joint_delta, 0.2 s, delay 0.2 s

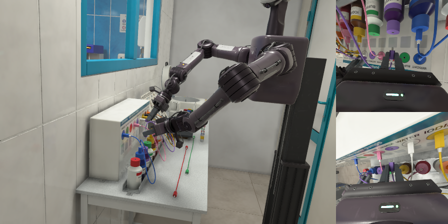R joints 99 28 -125 95 -24 -9 -16, 586 -14 221, 43 43 -79, -4 -87 -49, 14. L joints 68 57 -115 109 21 -28 74, 561 138 197, 81 -37 -45, 43 90 2, 14. Torso joints 864. Base. Camera 330 1217 555, 13 -97 -22, -99 -15 8

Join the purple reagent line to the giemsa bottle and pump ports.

R477489492453534528463486 L465460482447577513495486 T501 B500500500
